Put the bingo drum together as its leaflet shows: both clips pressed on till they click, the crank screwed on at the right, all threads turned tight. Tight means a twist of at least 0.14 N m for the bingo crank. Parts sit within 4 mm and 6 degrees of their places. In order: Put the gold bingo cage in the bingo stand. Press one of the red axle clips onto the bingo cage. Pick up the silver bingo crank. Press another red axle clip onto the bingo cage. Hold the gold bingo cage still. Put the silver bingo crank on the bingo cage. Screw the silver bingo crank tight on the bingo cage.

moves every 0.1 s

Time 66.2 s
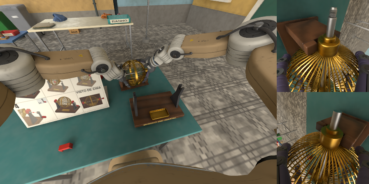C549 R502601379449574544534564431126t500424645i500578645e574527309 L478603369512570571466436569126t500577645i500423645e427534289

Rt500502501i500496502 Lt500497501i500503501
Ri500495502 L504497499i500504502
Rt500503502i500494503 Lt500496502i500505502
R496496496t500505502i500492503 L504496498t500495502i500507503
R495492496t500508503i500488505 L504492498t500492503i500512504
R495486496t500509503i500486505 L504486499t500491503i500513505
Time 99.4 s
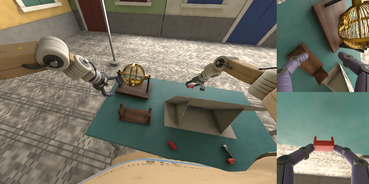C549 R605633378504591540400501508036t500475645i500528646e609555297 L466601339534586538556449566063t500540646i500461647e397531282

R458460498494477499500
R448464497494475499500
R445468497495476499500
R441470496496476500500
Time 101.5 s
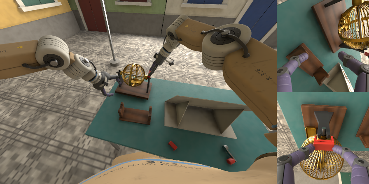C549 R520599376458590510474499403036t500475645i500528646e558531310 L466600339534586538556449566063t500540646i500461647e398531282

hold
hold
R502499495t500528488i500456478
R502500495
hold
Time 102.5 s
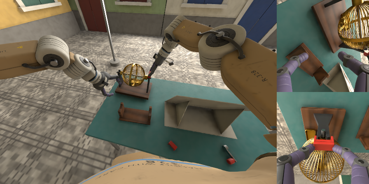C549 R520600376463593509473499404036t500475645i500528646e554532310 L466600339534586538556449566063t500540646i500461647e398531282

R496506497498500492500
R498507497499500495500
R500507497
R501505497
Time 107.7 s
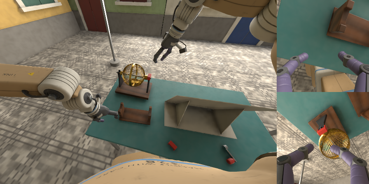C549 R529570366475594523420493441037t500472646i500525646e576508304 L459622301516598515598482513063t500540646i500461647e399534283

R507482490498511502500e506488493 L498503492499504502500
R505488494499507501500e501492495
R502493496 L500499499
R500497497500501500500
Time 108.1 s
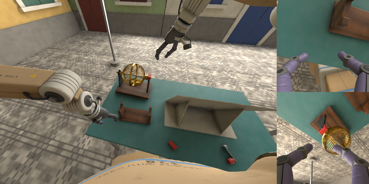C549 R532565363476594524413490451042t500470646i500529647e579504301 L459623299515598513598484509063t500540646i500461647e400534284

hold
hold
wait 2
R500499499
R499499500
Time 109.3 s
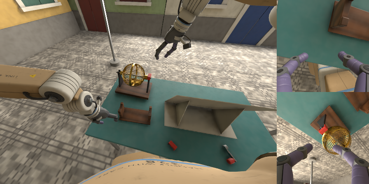C549 R532565364476594524413490451042t500470646i500529647e579504301 L459623299515598513598484509063t500540646i500461647e400534284

B493497474
B491496464
B489495454
B486493443
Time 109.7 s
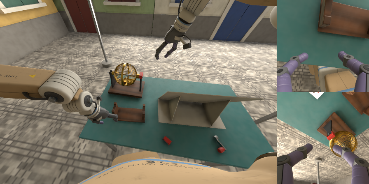C549 R532565363476594525413490451042t500470646i500529647e579504301 L459623299515598513598484509063t500540646i500461647e400534284

B484492437
B482492430
B480492424
B479491420
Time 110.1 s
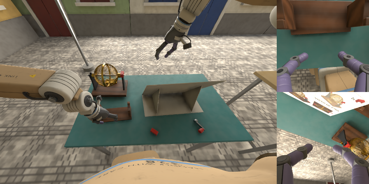C549 R532565363476594524413490451042t500470646i500529647e579504301 L459623298515598513598484509063t500540646i500461647e400534283

B478491418
B478491415
B478491416
B479491417
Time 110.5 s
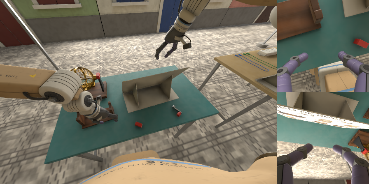C549 R532565363476594525413490451042t500470646i500529647e579504301 L459623299515598513598484509063t500540646i500461647e400534284

B479491420
B481492427
B482492431
B484493439
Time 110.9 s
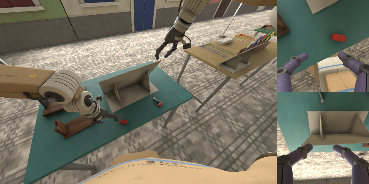C549 R531565364475594525413490451042t500470646i500529647e579504301 L459623299515598513598484509063t500540646i500461647e400534284

B487494447
B490496459
B492497469
B494497479
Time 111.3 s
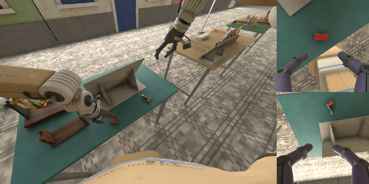C549 R531565364476594524413490451042t500470646i500529647e578504301 L458623299515598513598484509063t500540646i500461647e400534284

B498498491
hold
hold
hold
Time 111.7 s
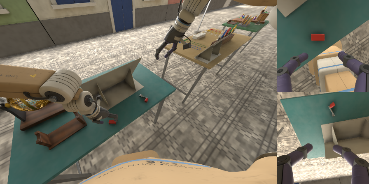C549 R531565364476594524413490451042t500470646i500529647e579504301 L459623299515598513598484509063t500540646i500461647e400534284

hold
hold
hold
hold
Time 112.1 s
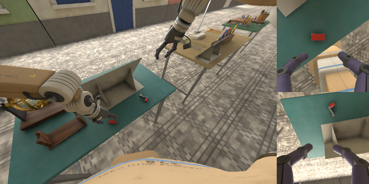C549 R532565364476594525413490451042t500470646i500529647e579504301 L459623299515598513598484509063t500540646i500461647e400534284

R498505497501502500500 L499503504498501502500
R497513495501504500500e505504501 L498508511496503505500
R495523493502506501500e509508503 L498513517493504508500
R493530490502509501500 L497516520492505510500
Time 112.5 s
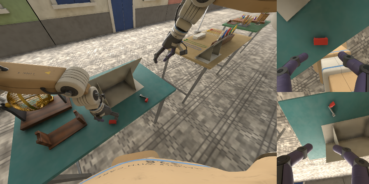C549 R530572362477593528410491457042t500470646i500529647e582505301 L458627304507600506600492506063t500540646i500461647e405535286

R489540487503512501500 L498516515493505509500
R487547484503514502500 L499513507495504506500
R485552482504516503500 L500507501498502503500
R485553482504517503500
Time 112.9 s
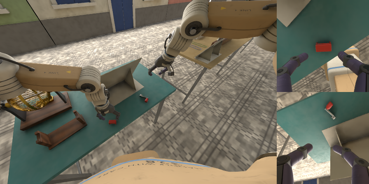C549 R525592357482591536403490476042t500470646i500529647e584515305 L457632307500600499600500502063t500540646i500461647e414537288

R484555481504519503500e483530513
R484553480504520502500e472527512
R481552476504520499500
R479548474504521495500
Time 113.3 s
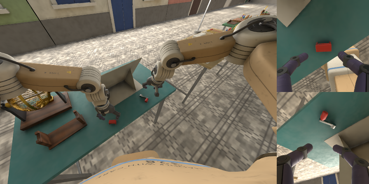C549 R518614349493589545400491503042t500470646i500529647e574526310 L457632307500600499600500502063t500540646i500461647e414537289

R478547473505522492500e423529500
R480543477506521491500e418525490
R486538486507519492500e431528484
R493531495507516495500e452529484
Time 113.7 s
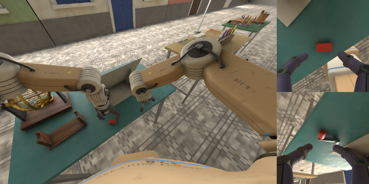C549 R512632342516585550405500530042t500470646i500529647e544538308 L457633307500600500600500502063t500540646i500461647e415538289

R499523501505511497500e474525489
R502514503503506499500e488518494
R502505503502503500500e495508497
hold
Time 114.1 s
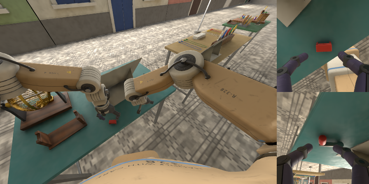C549 R512637343522582552408500539042t500470646i500529647e537545304 L457632307500600500600500502063t500540646i500461647e414537289

hold
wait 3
R502498499 L501498499
hold
hold
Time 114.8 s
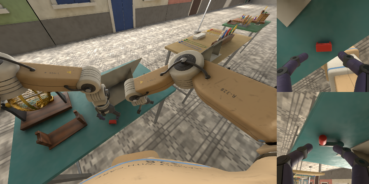C549 R512637343522582552408500538042t500470646i500529647e537545304 L457632307500600499600500502063t500540646i500461647e414537289

R501499499
hold
R501499500
R502502501
R503506503
R505510506
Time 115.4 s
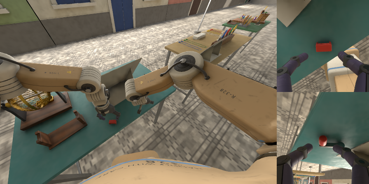C549 R513639344522582552408500538042t500470646i500529647e537546304 L457632307500600500600500502063t500540646i500461647e415537289

R505513509t500505500i500495500
R505513509
R504512507t500505500i500495500e505517500
R503509506t500506499i500491498e506516500
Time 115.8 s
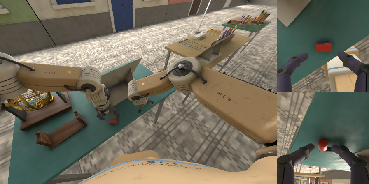C549 R514644348522582552408500539033t500475646i500525647e538551304 L457632307500600500600500502063t500540646i500461647e415537289

R503507504t500501500i500499500e505513500
hold
R501500499
hold
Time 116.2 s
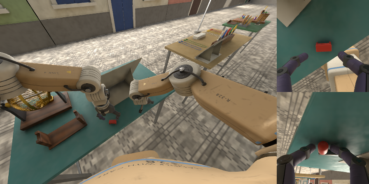C549 R515646349522582552408500538030t500476646i500523646e539554304 L457632307500600500600500502063t500540646i500461647e414537289

Rt500505500i500496500
hold
Rt500505500i500495500
Rt500505500i500496500
Rt500505500i500496500
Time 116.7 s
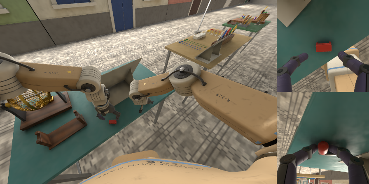C549 R515646349522582552408500538020t500482646i500519647e539554304 L457632307500600499600500502063t500540646i500461647e414537289

Rt500500499i500499500
Rt500510496i500484494
R501499499t500521490i500469484
Rt500529485i500460475
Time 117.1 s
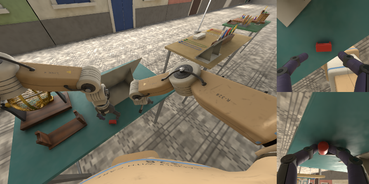C549 R515647349522582552408500538015t500484645i500516646e540554304 L457632307500600499600500502063t500540646i500461647e414537289

Rt500526487i500464479
Rt500520491i500471486
Rt500513495i500479492
Rt500512495i500481492
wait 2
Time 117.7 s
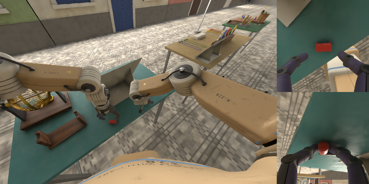C549 R515646349522582552408500538016t500484646i500517646e540554304 L457632307500600499600500502063t500540646i500461647e414537289

L501503499
L501508499500499500500
L502513499
L502516499t500495500i500505500
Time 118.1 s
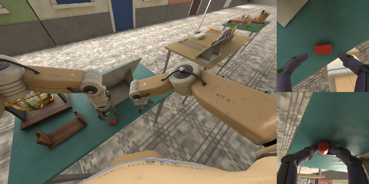C549 R515646349522582552408500538016t500484646i500517646e540554304 L458636307500600499600500503062t500540646i500461647e415539289

L501518499
L500516499t500495500
L501512499t500493499i500510498
L501507499t500499500i500501500
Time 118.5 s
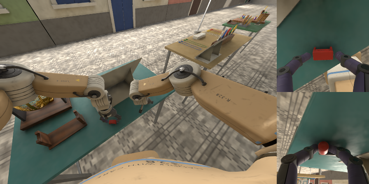C549 R515646349522582552408500538016t500484646i500517646e540554304 L458643307500600499600500503047t500533646i500469646e417544289

L500504499
hold
Li500498500
Lt500495500i500505500
Lt500495500
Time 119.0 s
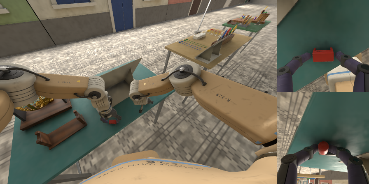C549 R515646349522582552408500538016t500484646i500517646e540554304 L458644307500600499600500503050t500534646i500467647e417545289

Lt500495500
Lt500495500i500505500
Lt500495500i500505500
Lt500499500i500502500
Lt500489496i500518494
Lt500478492i500534486
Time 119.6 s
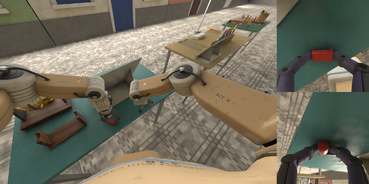C549 R515647349522582552408500538016t500484646i500517646e540554304 L458644307500600499600500503039t500528646i500472647e417545289

Lt500470487i500543478
hold
Lt500470487i500542478
hold
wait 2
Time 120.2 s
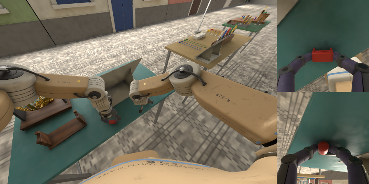C549 R515647349522582552408500538016t500484646i500517646e540554304 L458644307500600499600500503036t500526645i500474646e417545289

R501491499 L501491499
R500483499500499500500 L501483499
R500474499500492500500 L500472499501499499500
R499468498500484501500 L500463498
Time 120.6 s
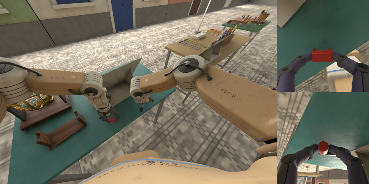C549 R515639349518582554405500531016t500484646i500517646e542550306 L458636307501600500600499503036t500526645i500474646e415541289

R494460497500476501500t500514494i500478490 L501452497500499498500
R488456496501472501500t500517493i500474488 L502445497500498497500e488459493
R484455496502471501500t500520491i500470485e527460505 L501440496500498496500e489454490
R483455496504471500500t500523489i500467482 L501438495499498496500e489456487
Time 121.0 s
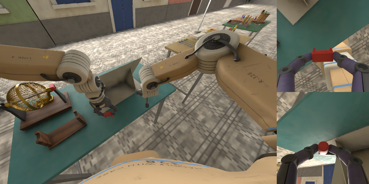C549 R509622348495581558400499494015t500485646i500517646e554535310 L458614306505600501600494506036t500526645i500474646e410526286

R485460496505475500500t500525487i500463479 L501438495499498496500e492458485
R488469496505480500500t500527485i500460475 L501443495499498497500e494459483
R492477498504486501500 L502450496500498497500e496466484
R495485499503491501500t500525487i500463478 L501459497
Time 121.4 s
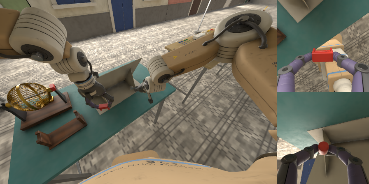C549 R504611348480577560405500468015t500485645i500516646e561525310 L459592305510599502599490508036t500526645i500474646e406510279

R498491499502495500500t500519491i500471485 L501471498499499498500
Rt500513495i500479491 L501481498
Rt500512495i500480492 L500490498
hold
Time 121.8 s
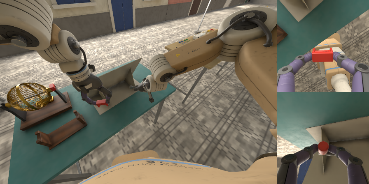C549 R504610347478577560406500465016t500484646i500517646e563523310 L459585304511599501599489509036t500526645i500474646e405505276

hold
hold
B499501499
B496504497
B492508495
